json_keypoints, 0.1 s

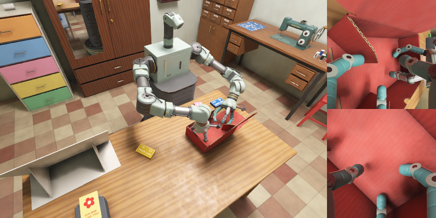R 530 -78 23, -7 25 -96, 27 -93 -26, 66, tips 0 -41 147, 36 21 146, -35 20 146. L 550 55 70, 36 -73 -58, 41 -44 80, 66, tips 0 41 147, 36 -20 147, -35 -20 147. Base. Camera 941 -612 876, -59 37 -71, 53 85 1
{"right": {"points": [538.8, -108.8, 139.1, 518.8, -38.4, 34.8, 541.8, -118.0, 12.1], "thumb": [0.0, -41.2, 146.6], "index": [35.6, 20.5, 146.4], "middle": [-35.2, 20.3, 146.5]}, "left": {"points": [506.2, 142.3, 140.1, 567.1, 36.1, 104.6, 532.0, 73.9, 35.6], "thumb": [0.0, 41.5, 146.6], "index": [35.9, -19.7, 147.0], "middle": [-35.4, -20.3, 146.6]}, "base": [0.0, 0.0, 0.000]}

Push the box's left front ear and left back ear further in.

{"right": {"points": [538.5, -111.2, 124.5, 516.6, -33.3, 22.9, 543.4, -124.6, -4.6], "thumb": [0.0, -41.0, 146.6], "index": [43.3, 26.5, 147.8], "middle": [-40.8, 30.3, 148.6]}, "left": {"points": [509.8, 198.6, 149.5, 554.3, 87.3, 105.5, 518.8, 133.3, 40.1], "thumb": [0.0, 41.2, 145.8], "index": [36.2, -19.6, 147.1], "middle": [-36.6, -21.2, 146.8]}}
